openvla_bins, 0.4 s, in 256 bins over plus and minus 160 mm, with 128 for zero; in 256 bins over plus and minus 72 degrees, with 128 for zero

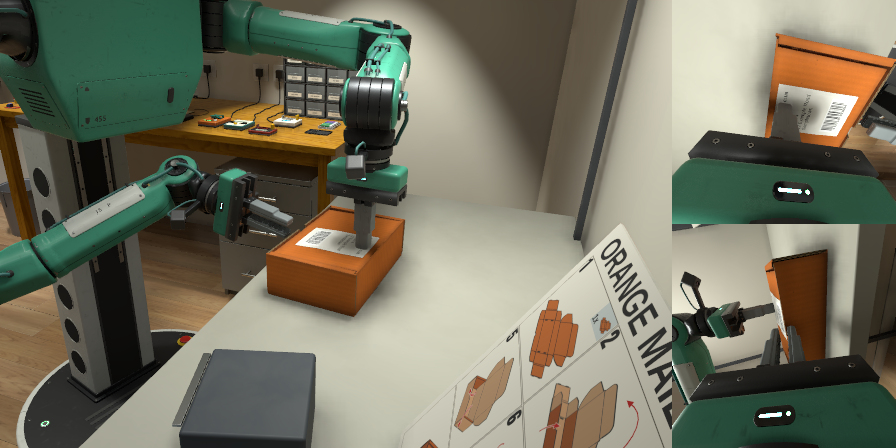R -88 2 845, 89 37 -28, -22 86 45, 12. L 43 25 787, -3 92 39, -91 -19 37, 0. Base. Camera 1213, 3 -92 -39

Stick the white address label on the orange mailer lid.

135 142 130 128 128 128 28 121 127 131 128 128 128 0 128 128 128
